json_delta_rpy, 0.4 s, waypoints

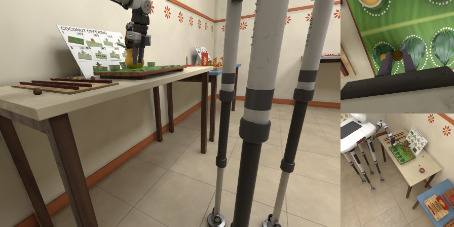R 506 -266 854, 22 -9 -97, -38 -92 0, 26. Base. Camera 243 496 866, 15 -93 -33, -99 -14 -5

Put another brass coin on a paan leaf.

{"arm": {"position": {"x": -24.4, "y": -34.5, "z": -20.2}, "rotation": {"roll": -0.2, "pitch": 0.1, "yaw": -0.1}, "grip": 0.18}, "base": {"forward": -0.1, "left": -0.1, "turn_left": 0.0}}
